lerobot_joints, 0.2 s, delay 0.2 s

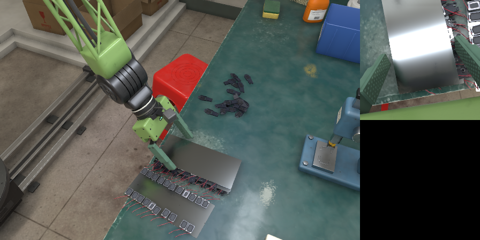R joints -14 59 102 -141 20 -20, 990 174 31, 59 -7 -80, -12 -99 0, 100. Torso joints 694. Base. Camera 1133 -271 695, -20 62 -76, 95 31 0
{"j1.pos": -13.7, "j2.pos": 58.6, "j3.pos": 102.1, "j4.pos": -141.4, "j5.pos": 19.8, "j6.pos": -20.3, "grip.pos": 96, "t1.pos": 694.0, "forward.pos": 0.0, "left.pos": 0.0, "turn_left.pos": 0.0}

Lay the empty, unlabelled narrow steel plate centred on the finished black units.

{"j1.pos": -14.0, "j2.pos": 55.7, "j3.pos": 104.2, "j4.pos": -139.6, "j5.pos": 19.2, "j6.pos": -22.0, "grip.pos": 96, "t1.pos": 694.1, "forward.pos": 0.0, "left.pos": 0.1, "turn_left.pos": 0.0}
